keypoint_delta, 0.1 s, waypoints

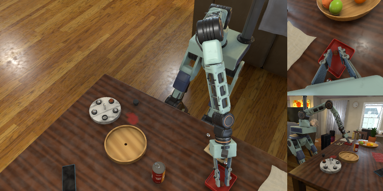R 330 1112 465, 5 81 -59, -100 0 -10, 27. Camera 1147, 0 76 65, 100 1 0

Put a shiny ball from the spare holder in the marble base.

R499495500502500500502500500
